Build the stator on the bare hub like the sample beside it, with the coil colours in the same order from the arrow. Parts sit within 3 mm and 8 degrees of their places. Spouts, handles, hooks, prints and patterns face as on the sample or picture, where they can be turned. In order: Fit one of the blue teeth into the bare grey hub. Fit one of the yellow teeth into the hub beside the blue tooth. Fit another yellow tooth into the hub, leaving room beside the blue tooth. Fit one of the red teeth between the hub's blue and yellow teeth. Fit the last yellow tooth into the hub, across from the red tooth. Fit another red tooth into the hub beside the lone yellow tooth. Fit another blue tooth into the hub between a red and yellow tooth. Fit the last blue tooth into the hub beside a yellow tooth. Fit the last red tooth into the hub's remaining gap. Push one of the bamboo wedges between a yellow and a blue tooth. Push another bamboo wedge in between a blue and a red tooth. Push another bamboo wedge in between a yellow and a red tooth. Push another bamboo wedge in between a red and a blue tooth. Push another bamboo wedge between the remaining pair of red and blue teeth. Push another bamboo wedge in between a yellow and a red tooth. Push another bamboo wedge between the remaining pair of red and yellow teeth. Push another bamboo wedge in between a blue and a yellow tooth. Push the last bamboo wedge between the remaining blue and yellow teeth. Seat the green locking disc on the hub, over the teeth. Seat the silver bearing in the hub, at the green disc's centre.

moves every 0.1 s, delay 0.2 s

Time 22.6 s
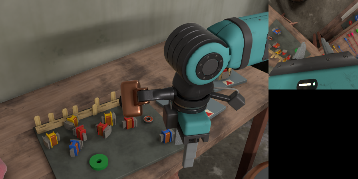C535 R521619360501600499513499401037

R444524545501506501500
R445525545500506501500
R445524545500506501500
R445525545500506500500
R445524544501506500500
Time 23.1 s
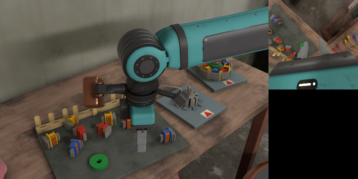C535 R499629377500600499505499400037

R445525544501506500500
R445524544501506501500
R445524544500506501500
R447524543500506501500
R449523542500506500500
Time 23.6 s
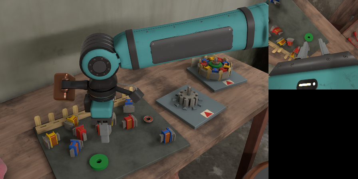C535 R477639395501600500497500400037

R454521537501506500500
R461517532501506501500
R470513524501506501500
R480508516500506501500
R488504509500505500500
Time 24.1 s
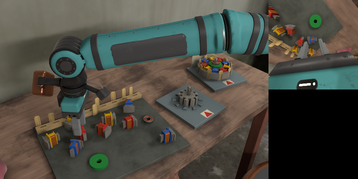C535 R458648410501600500488500401037

hold
hold
hold
hold
hold
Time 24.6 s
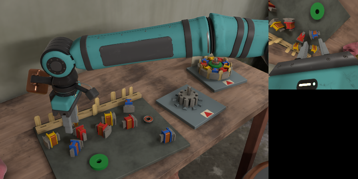C535 R453650414501600500483500401037

hold
R502498499
hold
R502497499
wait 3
R502499499
R501502499
R501506498
R501514497
R500522495
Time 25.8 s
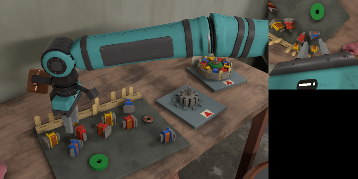C535 R454650413500600500483500401037

R500525495
R500525495
R501519496
R501513497
hold
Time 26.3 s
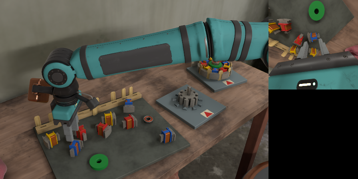C535 R453659412501600500483500401037

hold
R501500499
hold
hold
R501504499500499501500
R501510499500498501500
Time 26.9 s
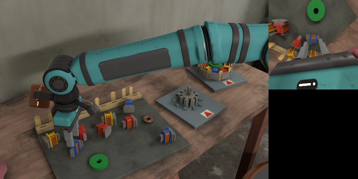C535 R453662412501600500483500401037

R501513499
R501512499
R501508499
hold
hold
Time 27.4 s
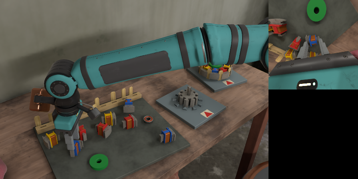C535 R453666411500600500485500401037

hold
R501499500500500500463
hold
hold
hold
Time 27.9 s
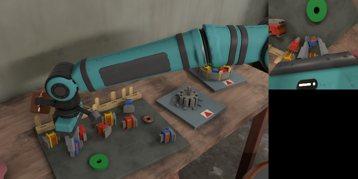C535 R453667411500600500485500401024

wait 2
R501496499
R501491499
R502480500501498500500
R504466501501494500500
R510455506500490500500
R518450513500486500500
R529454524500484500500
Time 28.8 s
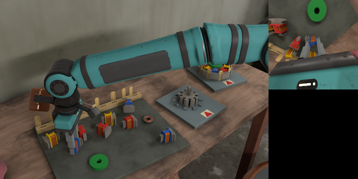C535 R454661412500600500488500401024

R541462533500483500500
R549473540500483501500
R554483543500483500500
R557491545500483500500
R557496546500483500500
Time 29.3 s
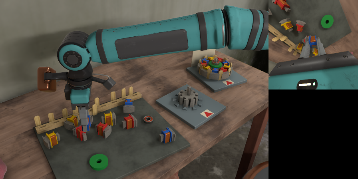C535 R467647422500600500510500400024

R558498546500483500500
R558499546501483500500
R558499546501483500500
R558499546501483500500
R558499546500483500500
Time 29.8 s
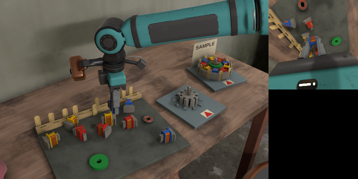C535 R489646441500600500533500406024

R558500546500483500500
R557501546500483500500
R557501546501483500500
R557502546501483500500
R557504546501483499500
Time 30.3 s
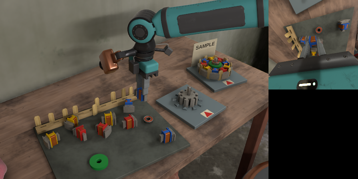C535 R511647459499600499554500416024

R556506545501483499500
R553508543500483499500
R547510538500483500500
R539513531500483500500
R529513522501484500500
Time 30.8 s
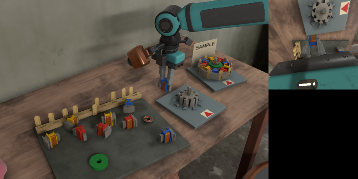C535 R533650477500600500572500431024

R518512514501485500500
R509509507501488500500
R504505503500492500500
hold
hold
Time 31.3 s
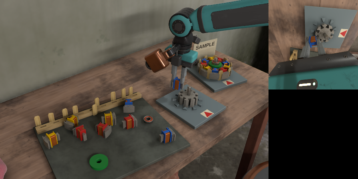C535 R542656484500600500585500447024

R501497499
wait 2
R500497498500500499500
R498498498499500498500
R498500498
R499502499
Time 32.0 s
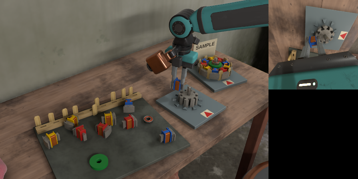C535 R542656484500600500586500449024

R500503499
R501504499
R501505499
R501505499
R501505499
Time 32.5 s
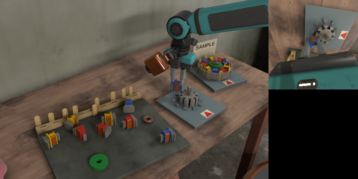C535 R541658484502600499586498449024

R501505500
R501505500
R501505500
R501505499
R501506499
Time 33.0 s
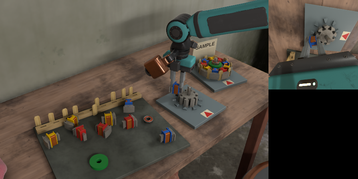C535 R541661484502600499586498449024

R501506499
R501507499
R501507499
R501507499
R501506500
